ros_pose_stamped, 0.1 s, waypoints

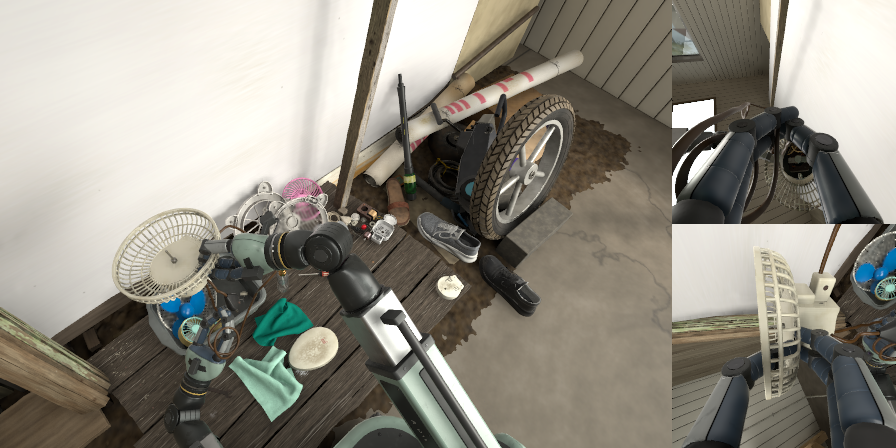R 639 -33 681, 70 55 -46, -35 -30 -89, 0, tips 0 7 138, 12 20 149, -12 18 150. L 629 -34 458, 33 -76 56, 94 34 -9, 0, tips 0 -8 141, 12 7 143, -12 2 145. Camera 250 83 1340, 36 -43 -82, -68 -72 8
right_pose: {position: {x: 0.6385, y: -0.0328, z: 0.6814}, orientation: {x: -0.773, y: 0.366, z: -0.231, w: 0.464}}
right_gripper: {position: 0.0000}
right_thumb: {thumb_x: 0.0000, thumb_y: 0.0066, thumb_z: 0.1384}
right_index: {index_x: 0.0115, index_y: 0.0198, index_z: 0.1494}
right_middle: {middle_x: -0.0115, middle_y: 0.0184, middle_z: 0.1496}
left_pose: {position: {x: 0.6288, y: -0.0336, z: 0.4582}, orientation: {x: 0.238, y: 0.406, z: -0.524, w: 0.710}}
left_gripper: {position: 0.0000}
left_thumb: {thumb_x: 0.0000, thumb_y: -0.0082, thumb_z: 0.1408}
left_index: {index_x: 0.0115, index_y: 0.0073, index_z: 0.1426}
left_middle: {middle_x: -0.0115, middle_y: 0.0017, middle_z: 0.1446}

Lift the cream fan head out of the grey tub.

right_pose: {position: {x: 0.6380, y: -0.0329, z: 0.6846}, orientation: {x: -0.770, y: 0.366, z: -0.232, w: 0.468}}
right_thumb: {thumb_x: 0.0000, thumb_y: 0.0257, thumb_z: 0.1231}
right_index: {index_x: 0.0115, index_y: -0.0176, index_z: 0.1304}
right_middle: {middle_x: -0.0115, middle_y: -0.0180, middle_z: 0.1301}
left_pose: {position: {x: 0.6275, y: -0.0347, z: 0.4403}, orientation: {x: 0.238, y: 0.408, z: -0.523, w: 0.710}}
left_thumb: {thumb_x: 0.0000, thumb_y: -0.0307, thumb_z: 0.1222}
left_index: {index_x: 0.0115, index_y: 0.0265, index_z: 0.1291}
left_middle: {middle_x: -0.0115, middle_y: 0.0239, middle_z: 0.1298}
